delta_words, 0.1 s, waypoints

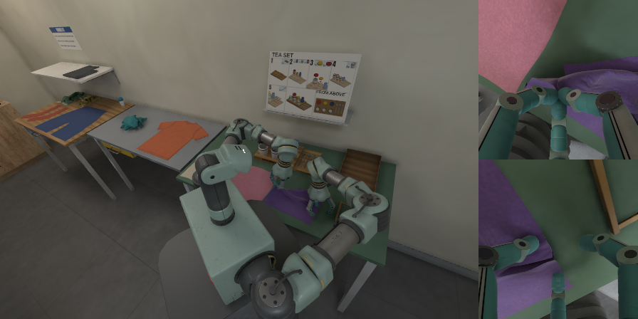R 262 872 586, 8 98 -17, 0 -17 -99, 55, tips 0 -34 146, 31 18 146, -31 18 147. L 92 809 699, -16 99 3, 86 13 50, 0, tips 0 8 143, 6 -4 142, -4 -1 140. Base. Camera 892, -8 66 75, 99 13 0

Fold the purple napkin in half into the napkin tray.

R up 6 near 3 tipaway 1 tipright 1 close 1t500503500i499500500m501500500 L up 1 open 26t500477484i473517475m524513479 B500500500
